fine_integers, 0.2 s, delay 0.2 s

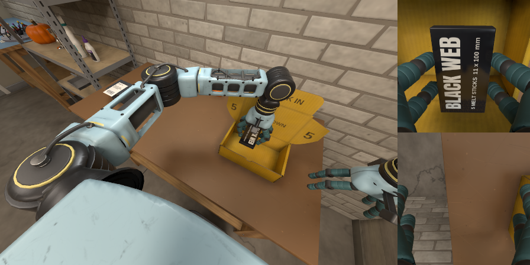R 398 -252 1004, -1 0 -100, 0 100 0, 112, tips 19 -66 131, 19 66 131, -19 66 131, -19 -66 131. L 484 25 985, 0 0 -100, 0 100 0, 52, tips 19 33 131, 19 -35 131, -19 -35 131, -19 33 131. Base. Head 32 53. Camera 117 37 1404, 51 32 -80, 52 -85 0
39751,-25242,100425,61,-31365,-31,11170,1864,-6584,13139,1857,6636,13130,-1857,6644,13138,-1857,-6616,13123,48356,2467,98471,-41,-31415,-15,5228,1859,3314,13067,1857,-3534,13086,-1857,-3525,13086,-1857,3331,13075,0,0,0,5514,9231

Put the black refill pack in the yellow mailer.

39780,-25247,100411,61,-31366,-17,11170,1860,-6580,13143,1857,6627,13136,-1857,6636,13144,-1857,-6578,13145,48472,2676,90861,-45,-31418,11,3735,1859,2511,12934,1857,-2098,12894,-1857,-2241,12878,-1857,2076,12829,-4,-3,1,5511,9231
